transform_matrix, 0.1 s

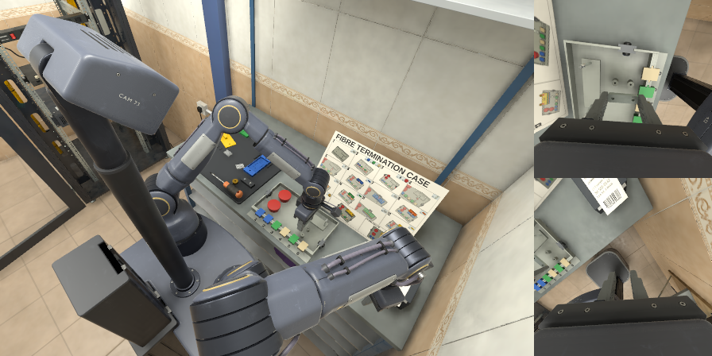R 241 -401 250, 0 0 -100, -50 -86 0, 26. L 396 -131 81, -1 1 -100, -100 -5 1, 53. Base. Camera -74 -364 902, 48 44 -76, 69 -72 2
right matrix: 0.865 -0.502 0.001 0.241 -0.502 -0.865 -0.001 -0.401 0.002 0.000 -1.000 0.250; gripper: 0.026
left matrix: 0.054 -0.999 -0.006 0.396 -0.998 -0.054 0.013 -0.131 -0.014 0.006 -1.000 0.081; gripper: 0.053
base: 0.000 0.000 0.000

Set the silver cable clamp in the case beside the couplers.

right matrix: 0.865 -0.502 0.001 0.241 -0.502 -0.865 -0.002 -0.401 0.002 0.001 -1.000 0.250
left matrix: 0.028 -1.000 0.000 0.395 -1.000 -0.028 0.015 -0.141 -0.015 -0.001 -1.000 0.059; gripper: 0.043
base: 0.000 0.000 0.001
